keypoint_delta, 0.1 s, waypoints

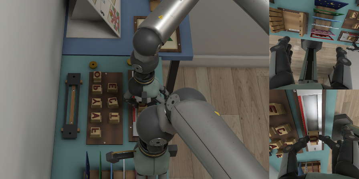R 82 1164 708, 5 100 1, 100 -5 2, 21, tips 0 -21 144, 23 82 143, 0 18 146, -23 78 145. L 77 963 397, 0 100 0, -9 0 100, 126, tips 0 76 145, 23 -74 147, 0 -74 147, -23 -74 147. Base. Camera 1214, 4 84 55, 100 -5 0

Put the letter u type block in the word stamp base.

R500502498515499500485501500t500514495i500496502m500479491r500501500 L499500499500501501500501501 B500500500
